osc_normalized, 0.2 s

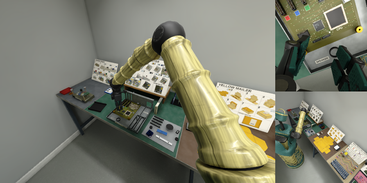R 804 32 118, 1 0 -100, -99 -17 -1, 55. Base. Head -10 35. Camera 138 -16 728, 81 -14 -58, -17 -98 0

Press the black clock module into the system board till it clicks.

[-0.166, -0.272, 0.145, 0.003, -0.003, 0.074, 0.02, 0.000, 0.000, 0.000, 0.000, 0.000]
